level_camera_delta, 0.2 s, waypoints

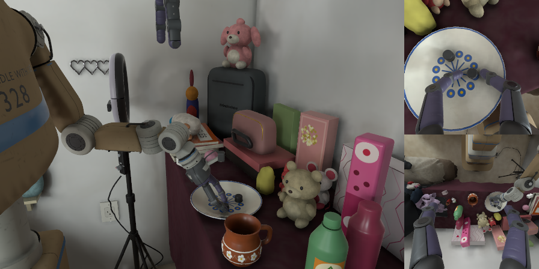R -55 14 494, 0 100 0, -25 0 97, 126, tips 0 -74 146, 0 74 147. L 59 468 732, 57 82 -4, -7 0 -100, 32, tips 0 24 146, 0 -25 147. Camera 496, 0 34 94, 100 0 0

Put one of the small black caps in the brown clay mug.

R500500500500500500500 L499507500500500500495t500496499i500504499
